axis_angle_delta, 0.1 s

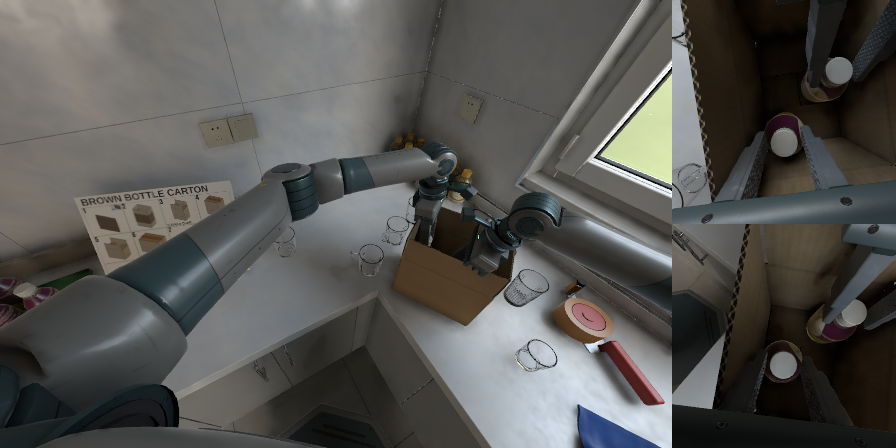R 547 -199 142, 10 29 -95, 94 -34 0, 45. L 645 -155 145, -7 -17 -98, -94 34 0, 46. Base. Head 12 46. Camera 136 14 698, 68 14 -72, 21 -98 0

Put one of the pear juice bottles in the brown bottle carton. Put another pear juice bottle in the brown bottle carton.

right position: -0.1 0.1 -0.1; rotation: 0.19 -0.98 -0.04 0.4; gripper: 4.7
left position: 0.0 0.0 0.0; rotation: -0.98 -0.19 0.04 0.5; gripper: 4.7
base: 0.0 0.0 0.0
